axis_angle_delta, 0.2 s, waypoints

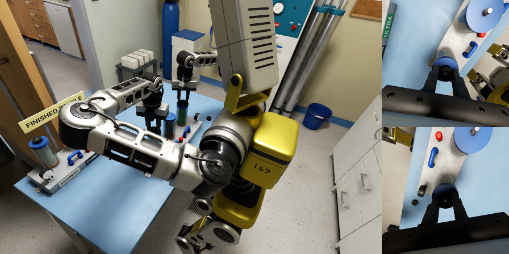R 357 -208 183, 0 0 -100, 82 57 0, 27. L 353 33 183, 0 0 -100, -95 -32 0, 28. Base. Camera -17 498 717, 31 -69 -66, -88 -47 8

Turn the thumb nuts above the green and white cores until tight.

right position: -0.1 0.1 0.1; rotation: 0.00 0.00 -1.00 25.5; gripper: 0.0
left position: 0.0 -0.1 0.0; rotation: 0.00 0.00 -1.00 25.0; gripper: 0.0
base: 0.0 0.0 0.0
